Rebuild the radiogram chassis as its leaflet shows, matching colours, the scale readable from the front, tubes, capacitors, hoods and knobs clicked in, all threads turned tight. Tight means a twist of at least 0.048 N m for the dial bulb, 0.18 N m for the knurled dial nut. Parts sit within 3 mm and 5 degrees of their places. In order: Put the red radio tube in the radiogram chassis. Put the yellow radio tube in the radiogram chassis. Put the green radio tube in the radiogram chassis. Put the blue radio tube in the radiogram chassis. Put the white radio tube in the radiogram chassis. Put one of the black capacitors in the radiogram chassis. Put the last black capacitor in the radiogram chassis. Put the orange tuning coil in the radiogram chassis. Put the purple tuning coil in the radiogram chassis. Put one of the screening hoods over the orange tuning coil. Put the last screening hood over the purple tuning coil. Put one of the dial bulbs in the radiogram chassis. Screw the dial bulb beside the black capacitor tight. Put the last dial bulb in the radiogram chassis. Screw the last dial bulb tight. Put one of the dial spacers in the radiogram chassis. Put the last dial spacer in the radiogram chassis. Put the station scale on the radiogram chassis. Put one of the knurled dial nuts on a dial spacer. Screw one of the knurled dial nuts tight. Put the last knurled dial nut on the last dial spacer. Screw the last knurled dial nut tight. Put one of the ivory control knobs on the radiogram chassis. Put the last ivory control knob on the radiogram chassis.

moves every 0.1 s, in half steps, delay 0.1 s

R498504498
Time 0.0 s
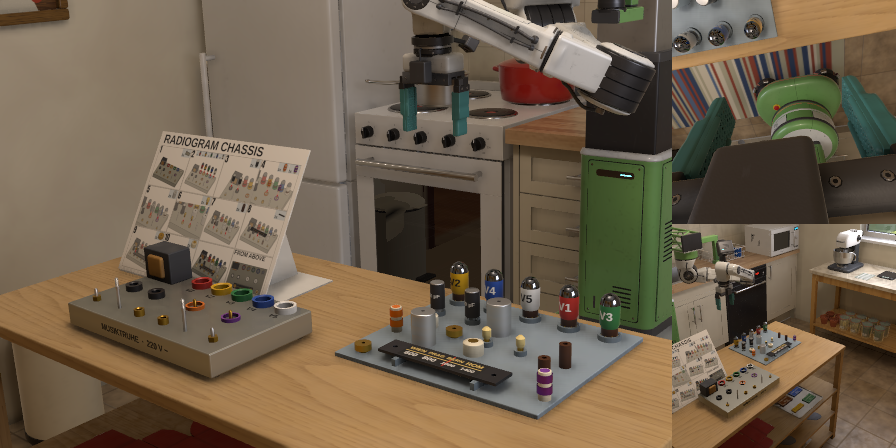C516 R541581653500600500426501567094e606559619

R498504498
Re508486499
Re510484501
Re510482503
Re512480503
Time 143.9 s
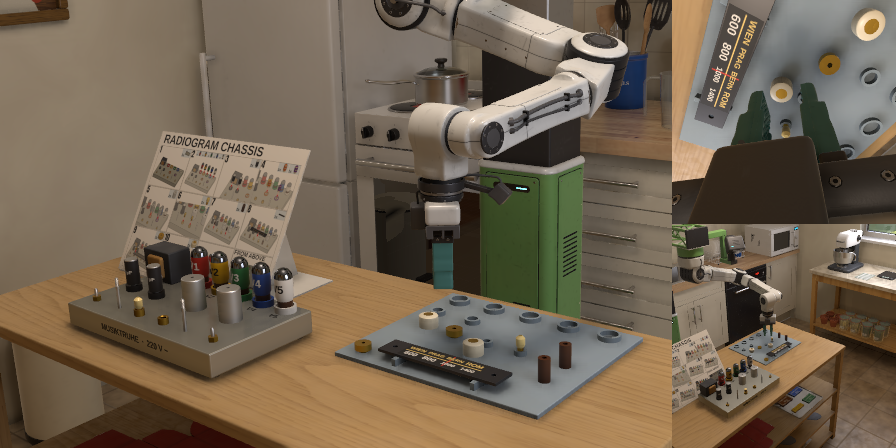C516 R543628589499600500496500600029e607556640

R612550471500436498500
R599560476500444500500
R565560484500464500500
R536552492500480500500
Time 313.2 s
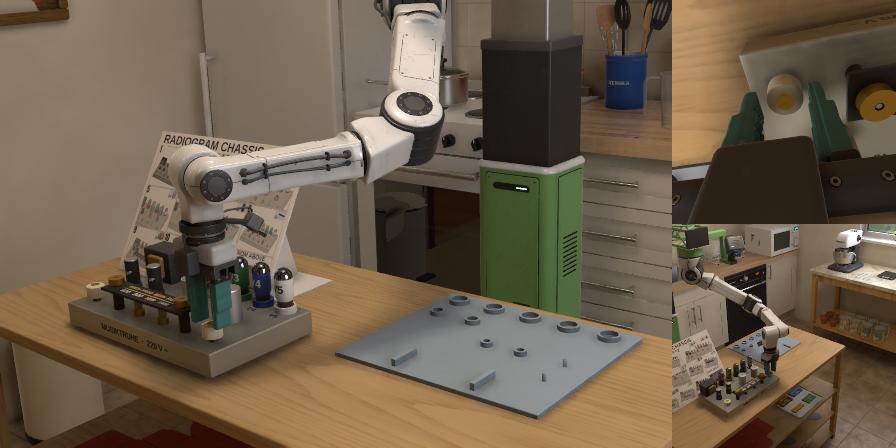C516 R448634590500600500427500568041e528570613

R513416517e521466481
R526416532e535468482
R541418547
R548426557
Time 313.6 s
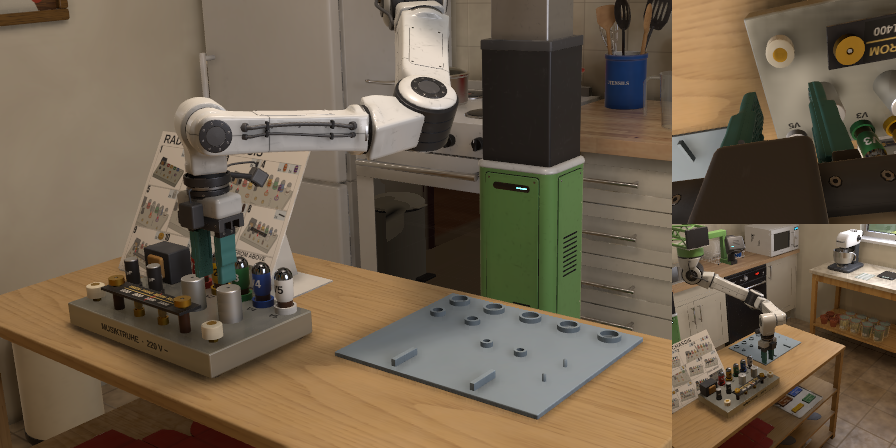C516 R453616595500600500427500568050e535565609

R548442557e548482493
R541462551e543470489
R530490536e532476492
R520510523e518494499
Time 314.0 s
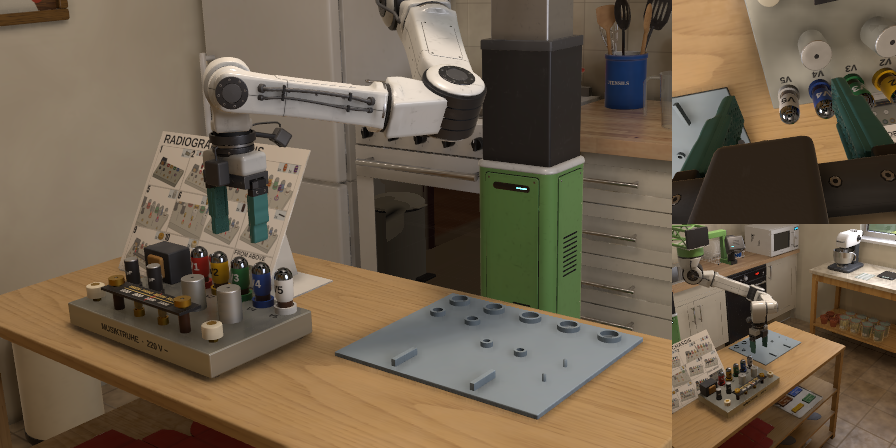C516 R462608606500600500427500568080e544561608

R509514511e508502501
R502508504500500500500e500502502
hold
R500502500
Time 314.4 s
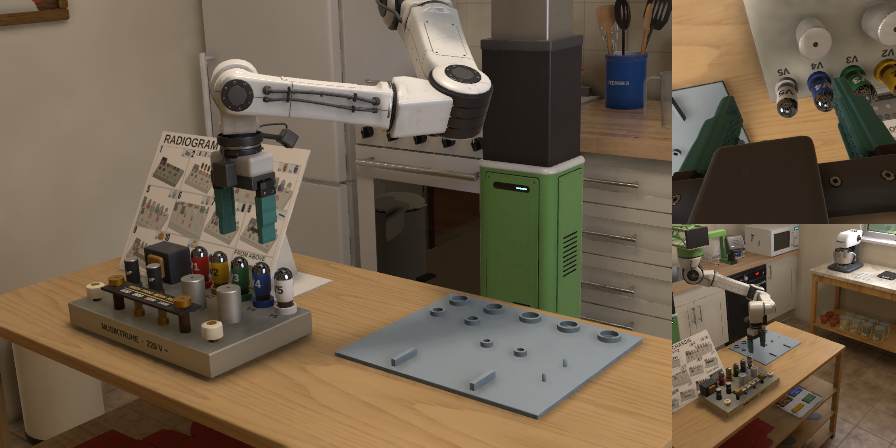C516 R463609607500600500427500568080e545562608

hold
hold
hold
hold
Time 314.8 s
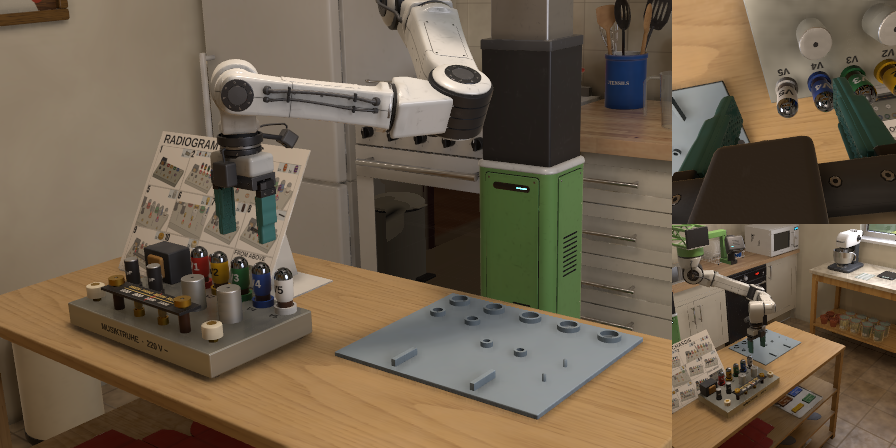C516 R463609607500600500427500568080e545562608

hold
hold
hold
hold
